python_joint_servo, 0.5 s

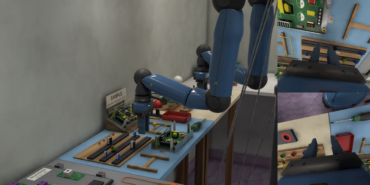R joints 17 -6 120 0 -114 -23, 370 -305 119, 0 0 -100, -9 100 0, 45. L joints 0 -2 108 0 -107 4, 419 217 80, -1 -1 -100, -8 100 -1, 27. Torso joints 750. Base. Camera -392 1637 650, 49 -84 -24, -86 -50 -1
right.servo_j([0.302, -0.108, 2.091, 0.004, -1.984, -0.394])
right.gripper.move(0.045)
left.servo_j([0.009, -0.032, 1.886, 0.008, -1.862, 0.075])
left.gripper.move(0.027)
torso.move(0.750)
base.move(0.000, 0.000, 0.000)

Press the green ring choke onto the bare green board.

left.servo_j([0.250, 0.151, 1.672, -0.002, -1.828, -0.169])
